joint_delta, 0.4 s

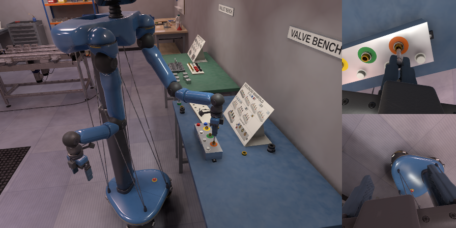R joints 97 -7 120 0 -113 0, 44 -514 113, 0 0 -100, -99 12 0, 94. L joints -21 37 65 0 -102 21, 607 11 147, 0 0 -100, 0 -100 0, 9. Torso joints 806. Base. Camera 798 -1105 959, -33 79 -52, 93 37 -3

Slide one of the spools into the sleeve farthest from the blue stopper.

L501497498500505499491 B500500500
